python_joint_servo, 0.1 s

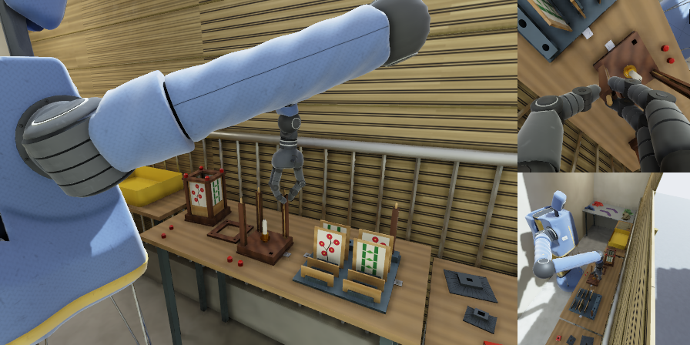R joints 112 35 -115 114 -71 14 17, 682 -145 190, -4 3 -100, -87 49 5, 7, tips 0 -15 176, 15 15 177, -15 12 178. Torso joints 662. Base. Camera -55 -762 595, 67 68 -31, 70 -71 -4
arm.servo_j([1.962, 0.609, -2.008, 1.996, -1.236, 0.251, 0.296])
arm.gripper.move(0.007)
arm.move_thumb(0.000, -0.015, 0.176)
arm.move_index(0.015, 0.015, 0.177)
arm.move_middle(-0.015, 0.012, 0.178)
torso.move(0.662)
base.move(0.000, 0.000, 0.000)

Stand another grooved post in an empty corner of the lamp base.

arm.servo_j([1.952, 0.609, -2.011, 1.995, -1.232, 0.240, 0.296])
arm.gripper.move(0.000)
arm.move_thumb(0.000, 0.010, 0.162)
arm.move_index(0.015, -0.006, 0.168)
arm.move_middle(-0.015, -0.009, 0.168)
